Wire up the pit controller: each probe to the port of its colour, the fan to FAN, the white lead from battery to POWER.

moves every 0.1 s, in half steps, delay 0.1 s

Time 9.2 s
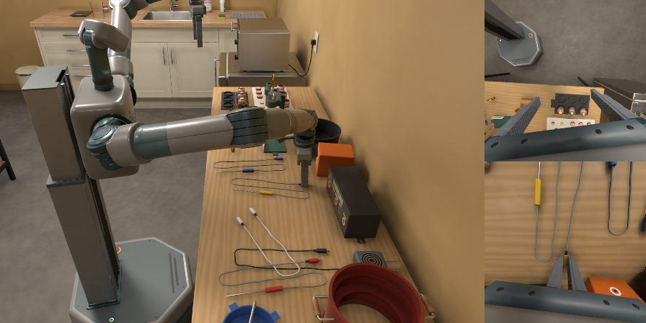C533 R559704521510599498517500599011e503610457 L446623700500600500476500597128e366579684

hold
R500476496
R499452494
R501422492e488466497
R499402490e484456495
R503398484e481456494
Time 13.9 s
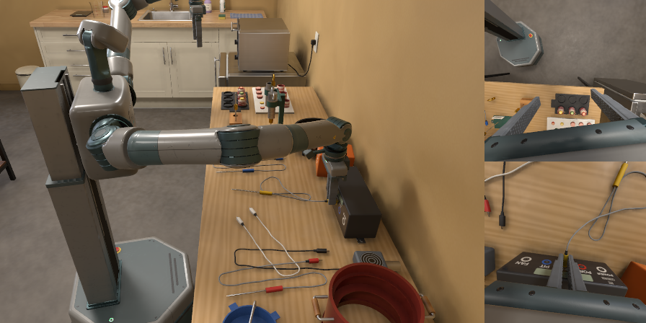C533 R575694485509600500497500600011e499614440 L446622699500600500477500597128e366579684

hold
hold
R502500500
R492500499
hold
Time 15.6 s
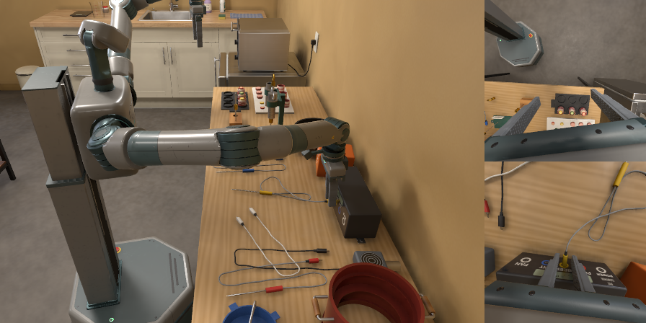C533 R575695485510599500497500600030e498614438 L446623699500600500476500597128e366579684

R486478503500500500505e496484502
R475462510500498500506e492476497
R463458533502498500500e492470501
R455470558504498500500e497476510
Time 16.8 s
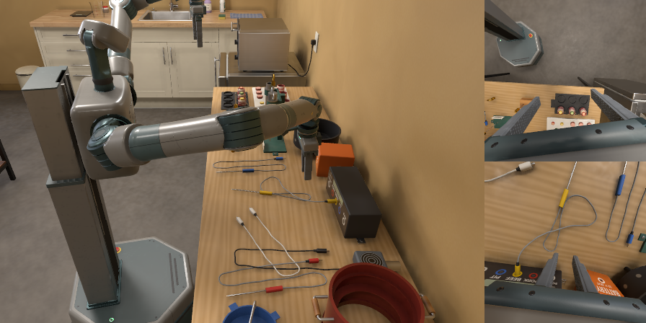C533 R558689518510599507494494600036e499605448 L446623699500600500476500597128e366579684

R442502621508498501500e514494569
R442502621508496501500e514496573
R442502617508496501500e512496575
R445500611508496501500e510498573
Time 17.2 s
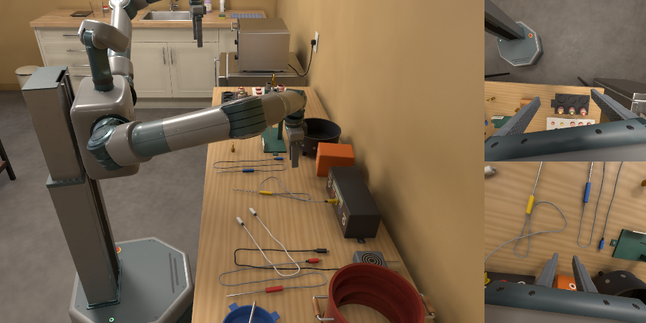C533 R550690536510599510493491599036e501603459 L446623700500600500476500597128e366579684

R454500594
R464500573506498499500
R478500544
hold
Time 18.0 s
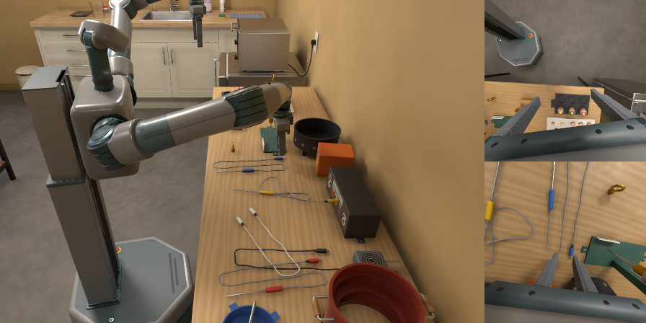C533 R540690559509598515491486599036e503603472 L446623699500600500476500597128e366579684

hold
R497510508
R496522520
R495536531500498500500
R495542535500498500489
R496546526500498500500
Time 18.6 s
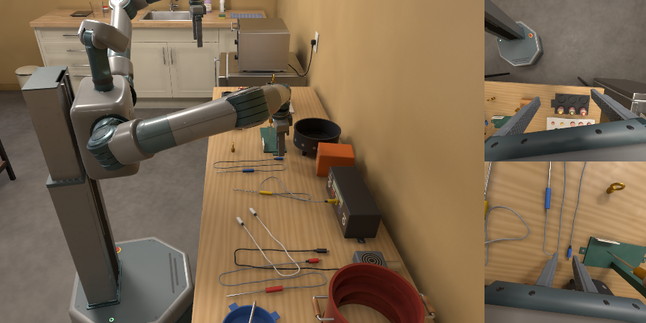C533 R539692561509598515491486599036e504604474 L446622699500600500476500597128e366579684

R497548516500498500484e510530527
R497544506e508522519
R498534502
hold
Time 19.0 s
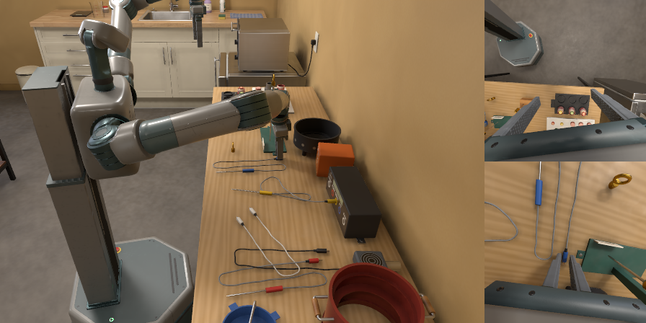C533 R539701565509599515490486598020e505609479 L446623700500600500476500597128e366579684

R498508498
hold
R498498498500500500480
hold
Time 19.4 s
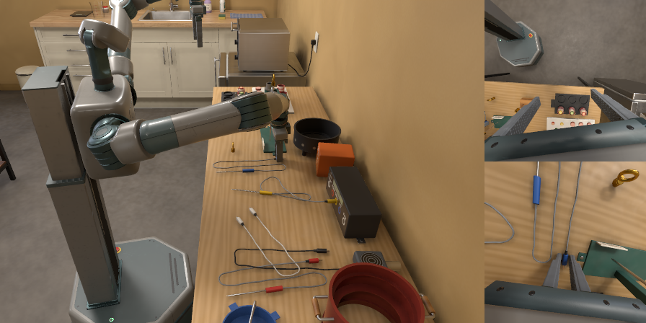C533 R539704566509599515489486598020e506610479 L446623700500600500476500597128e366579684

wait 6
R500498496
hold
hold
R499474488
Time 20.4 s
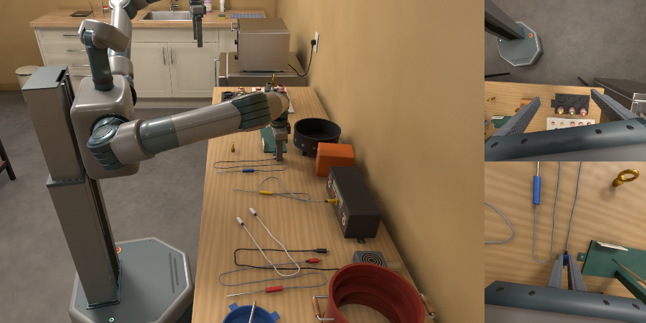C533 R539704566508599515489486598011e506610479 L446623700500600500476500597128e366579684

R502452478
R510426453500502500500
R516418428498502500500
R526414407496502500500e480460431
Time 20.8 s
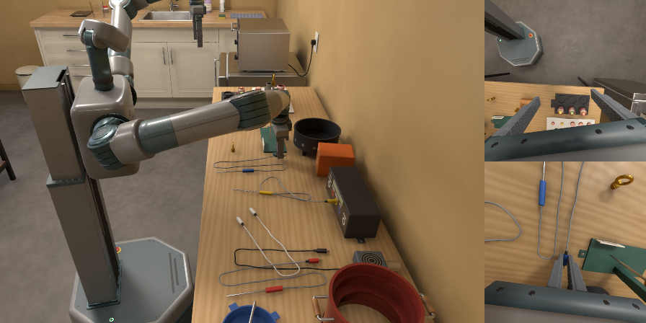C533 R540698563509599515490486599011e505607476 L446623700500600500476500597128e366579684

R531418395494502501500e478462430
R534424387494502501500e476466428
R536432381494504501500
R538446376494504501500
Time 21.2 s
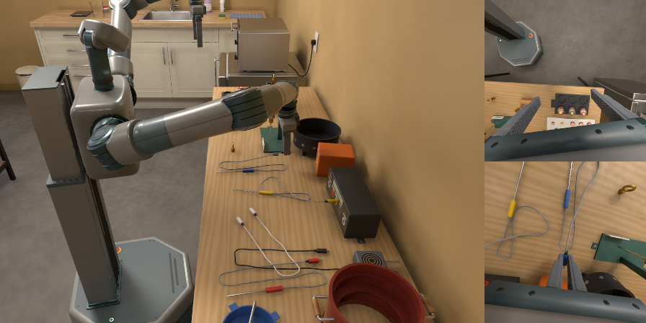C533 R545685547509599513491488599011e501600463 L446623699500600500476500597128e366579684

R541462370494504499500
R541484368492502499500e482504429
R543500366492504499500e482510431
R543516366492504499500e484518435
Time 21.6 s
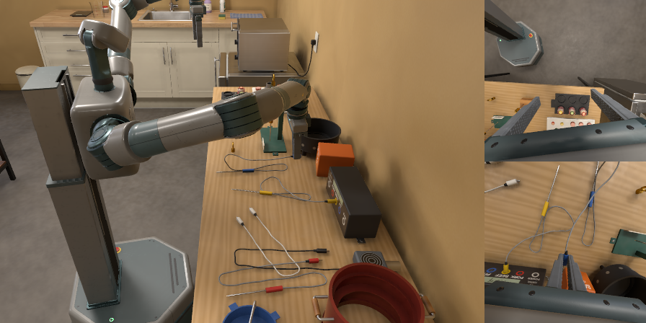C533 R551678526509599509493491599011e497599450 L446623700500600500476501597128e366579684

R541526366492504501500e487526437
R541532366492504501500e489530443
R541534368e489532445
R543536368492504499500e488532449
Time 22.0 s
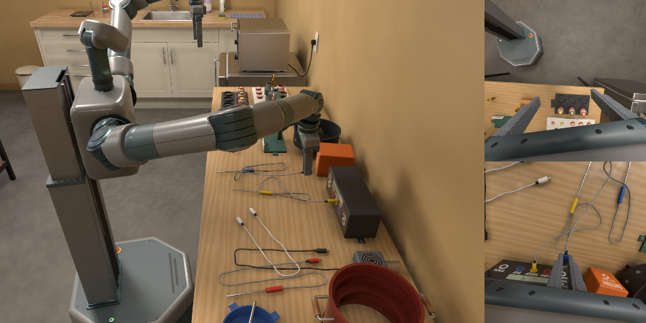C533 R557680507509599506495495600011e494603439 L446623700500600500476501597128e366579684

R543538372e490534455
R542542386494502499500e495536466
R542548402e500538476
R534544429
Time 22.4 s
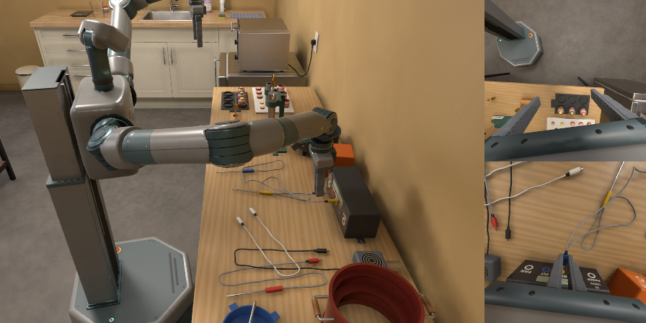C533 R565687484509600502497499600011e492608430 L446623699500600500476500597128e366579684

R526532452
R516518475
hold
hold
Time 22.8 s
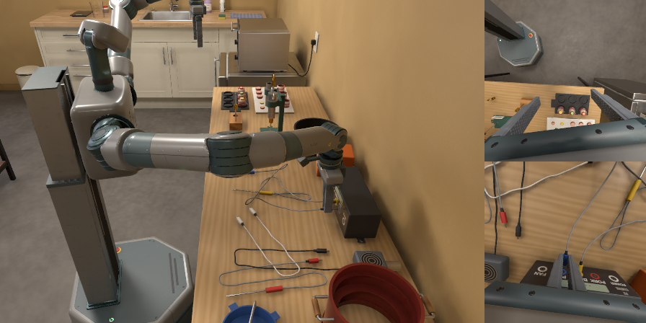C533 R570694474509600501497500600011e493612428 L446622699500600500476500597128e366579684

hold
R498500498
hold
hold
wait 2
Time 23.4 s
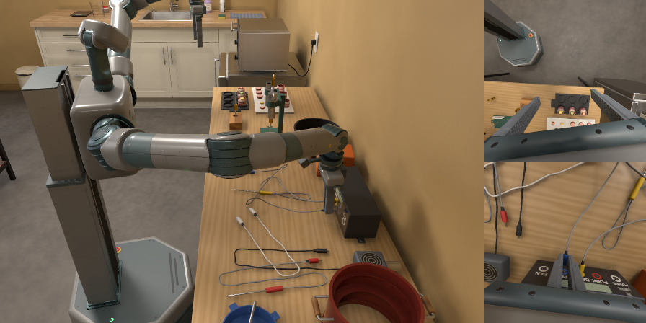C533 R570694474510600501497500600011e493613428 L446623699500600500476500597128e366579684

hold
R498498500
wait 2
R502498502
R508496501
R514496501
R518498500
R520498500
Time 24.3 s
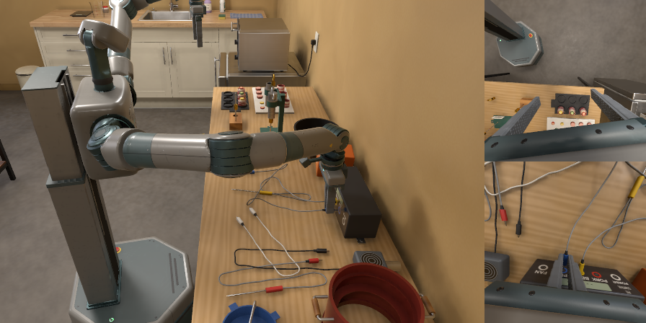C533 R572694474509600501497500600011e493613429 L446622699500600500476500597128e366579684

R522498500
R526496500
R526498502
R522498500
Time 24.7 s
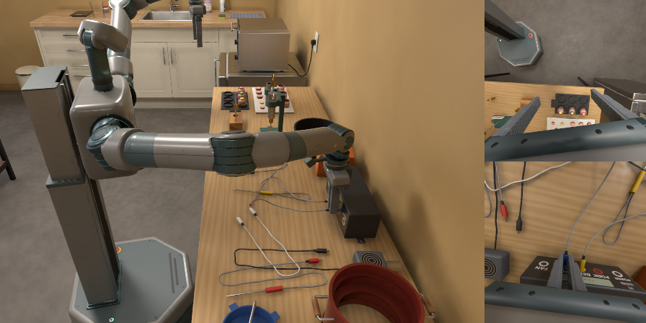C533 R574694474508600500497500600011e495614432 L446622699500600500476500597128e366579684

R522498500
R520498500501500492500
hold
hold
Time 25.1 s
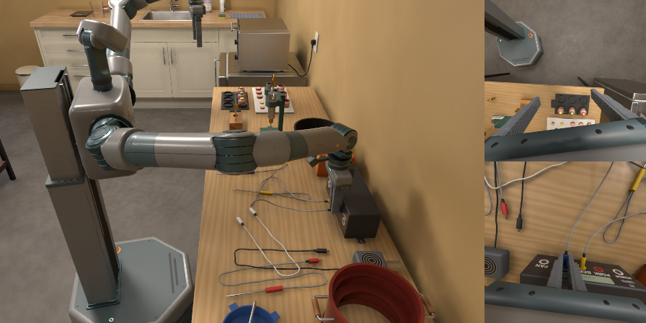C533 R576694474507600500497500600011e496615434 L446623699500600500477500597128e366579684

hold
R502498500
R492498501
R490498501
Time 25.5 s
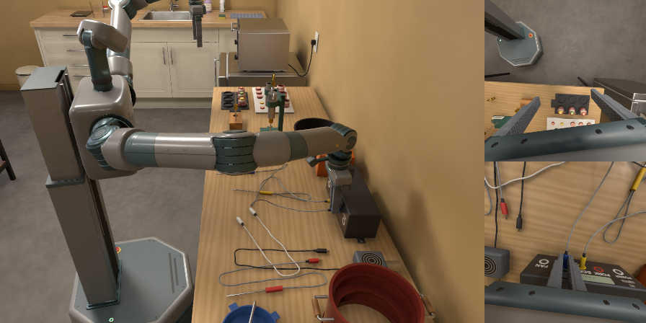C533 R576694474508600500497500600011e496615434 L446622699500600500476500597128e366579684

hold
hold
hold
R494496501500500502519
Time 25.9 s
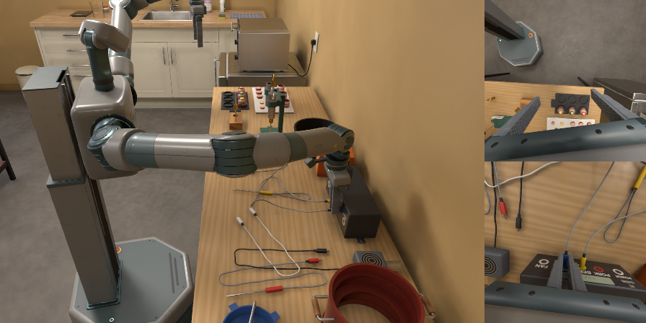C533 R576694474511599500497500600011e495614431 L447622699500600500476500597128e366579684

hold
R498496500
hold
hold
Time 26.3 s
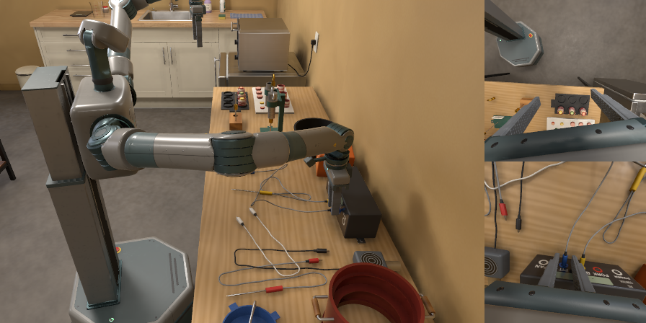C533 R575694474510600500497500600030e495614432 L446622700500600500476500597128e365579684

hold
hold
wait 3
R485480493500500500505e491486493
R474464482e482478479
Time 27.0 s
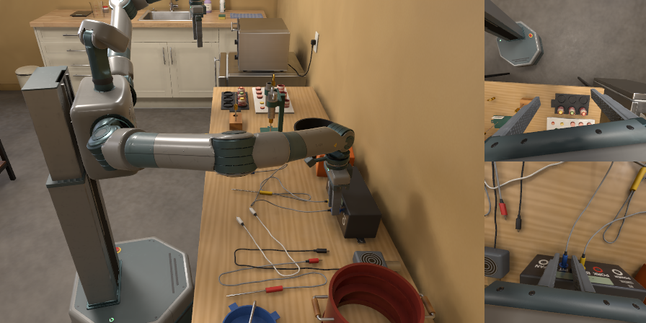C533 R575694474510600500497500600030e495614432 L446622699500600500476500597128e366579684

R460460457500496500500e468478455
R454472428500492500500e456490433
R449488402502488500500
R446500384502486500500e439532401
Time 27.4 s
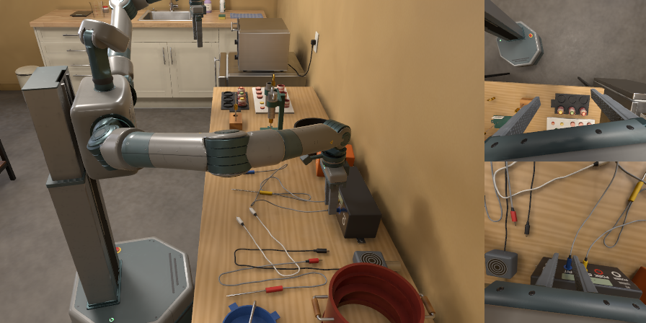C533 R570689469510599500495500600035e490611425 L446623700500600500476500597128e366579684

R443504374500484500500
R443506370500484500500
R445504374500486500500
R446504380500486500500
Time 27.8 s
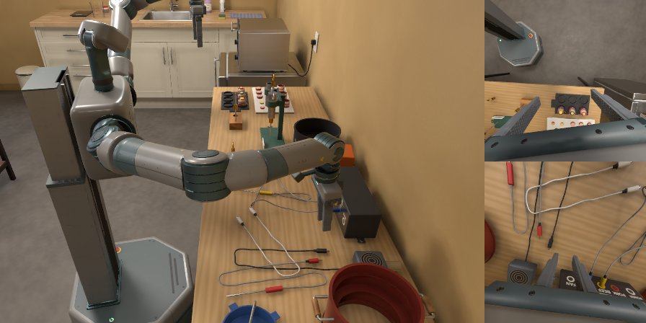C533 R561689449510599502487500599035e479616408 L446622699500600500476500597128e366579684

R453504398500488500500
R463504421
R478502452498494500500
hold
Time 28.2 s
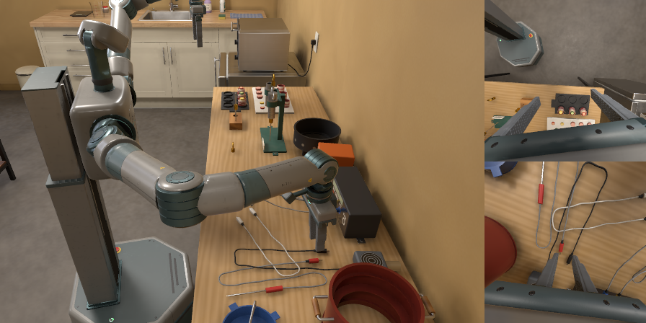C533 R553690432511599503480499598035e468621397 L446622699500600500476500597128e366579684

R495498492
hold
hold
hold
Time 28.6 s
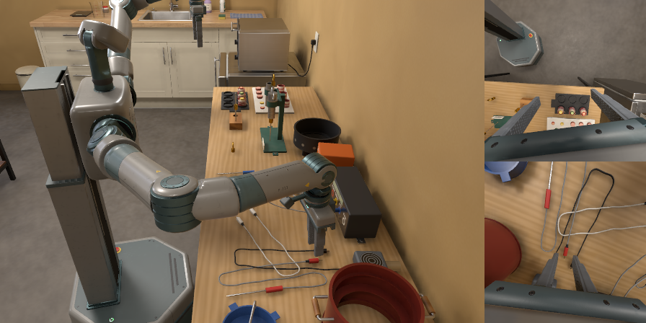C533 R552690429510599502478500598035e466622395 L446622699500600500476500597128e366579684

hold
R498516500500502500494
R498538500500504500487e506504503
R498558500500508500500
R498566498500508500497
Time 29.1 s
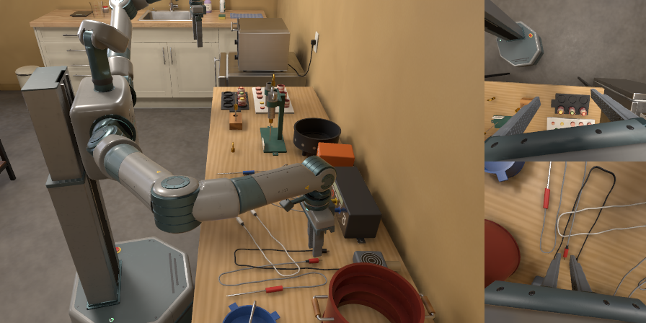C533 R552694429510599502480500598022e466623395 L446622699500600500476500597128e366579684

R498556498502506500500
R496542498502504500500
R498524500
R498510500500502500500
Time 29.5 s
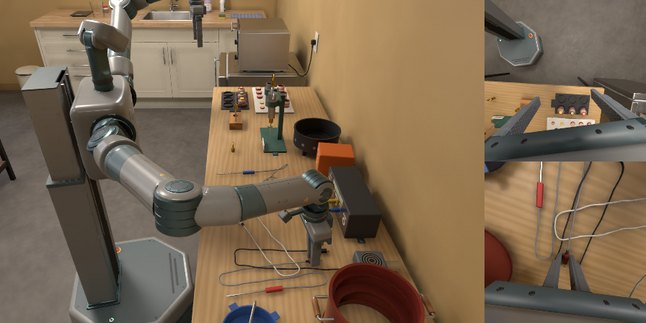C533 R552703429510599502483499599019e467625395 L446622699500600500476500597128e366579684

R498502500
R498498500500500500481
hold
hold
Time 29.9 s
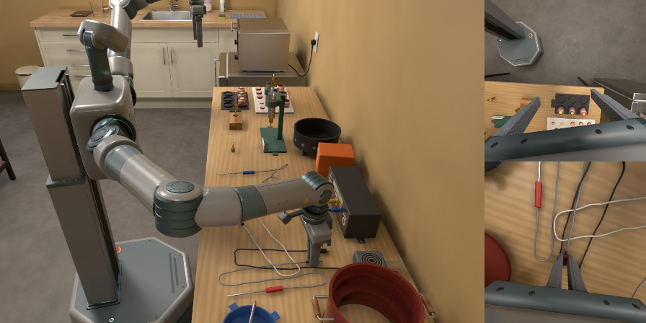C533 R552704429510599502484500599011e467626395 L446622699500600500476500597128e366579684

hold
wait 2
R498476504500502500500
R499450512500504498500
R503420532
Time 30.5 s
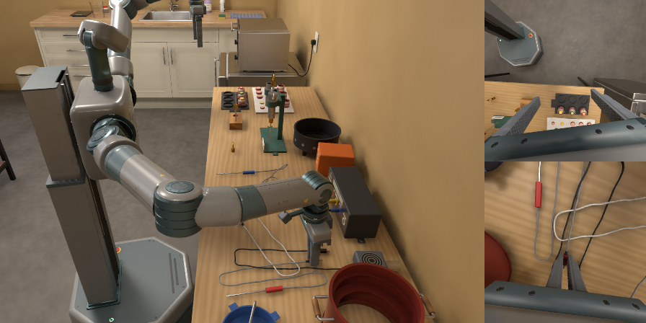C533 R552703429510599502484499599011e467626395 L446622699500600500476500597128e366579684

R506404552500506498500e518456525
R511404577500506498500
R512414597500506498500
R516430615500506498500
